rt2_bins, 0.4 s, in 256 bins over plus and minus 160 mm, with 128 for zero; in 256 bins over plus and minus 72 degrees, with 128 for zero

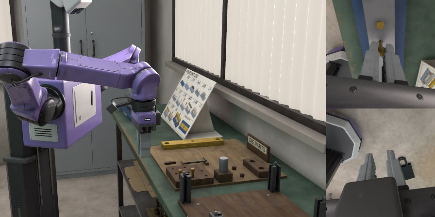R 450 -329 988, 0 0 -100, 50 -87 0, 22. L 69 792 917, -1 1 -100, 96 27 -1, 12. Base. Camera 767 -1416 1404, -23 94 -25, 97 23 0

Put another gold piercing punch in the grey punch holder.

0 128 128 128 128 128 128 196 128 128 120 128 128 128 255 128 128 128
